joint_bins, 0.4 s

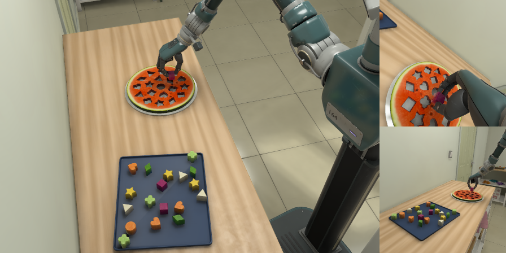R joints -12 126 -58 100 75 17 52, 331 -601 95, 0 0 -100, 95 -30 0, 19, tips 15 29 124, 24 63 125, 7 63 125, -11 42 56, -22 42 51. Torso joints 742. Base. Camera 803 465 1067, -31 -60 -74, -89 46 0

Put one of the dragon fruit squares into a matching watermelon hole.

111 117 112 96 132 149 149 11 128 128 128 128 128 128 128 128 128 128 128 128 128 128 128 128 128 128 128
